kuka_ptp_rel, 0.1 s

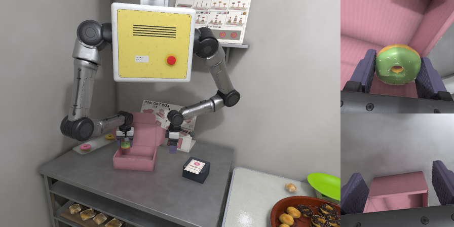R joints 28 40 -108 119 17 -75 23, 134 -146 139, 0 0 -100, -97 23 0, 94. L joints -16 14 -33 105 -1 -79 31, 243 121 108, 10 -1 -99, 8 100 0, 58. Torso joints 695. Base. Camera -911 87 722, 92 -18 -34, -17 -98 5

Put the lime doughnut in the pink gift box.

R: PTP_REL {A1 -0.04, A2 -0.12, A3 0.01, A4 -0.05, A5 -0.01, A6 -0.03, A7 0.03}
L: PTP_REL {A1 0.72, A2 -1.60, A3 -2.42, A4 -1.31, A5 -1.48, A6 -0.06, A7 -0.91}
L: GRIP(57.1)
